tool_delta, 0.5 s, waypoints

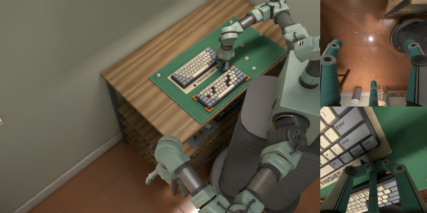R 292 1364 1128, 0 100 0, 95 0 -32, 8, tips 0 -6 145, 13 6 146, -14 7 146. L -5 1141 418, 0 100 0, 34 0 94, 142, tips 0 82 147, 71 -41 147, -71 -41 147. Base. Camera 1386, -3 84 54, 100 4 0

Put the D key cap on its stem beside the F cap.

R491495501500500500492t500502499i493498497m507497497 L500500500500500500500 B500500500
